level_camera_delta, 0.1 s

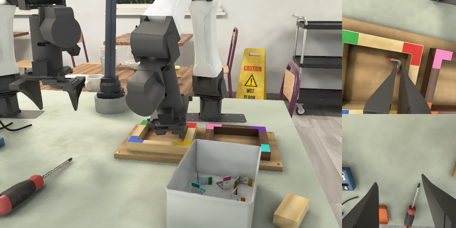R -256 232 719, -4 100 -3, 100 4 1, 75. L 18 290 738, 18 93 33, 97 -12 -19, 9. Camera 1133, 0 34 94, 100 1 0

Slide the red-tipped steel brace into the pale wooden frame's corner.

R500500500500500500500 L494499503492501486491
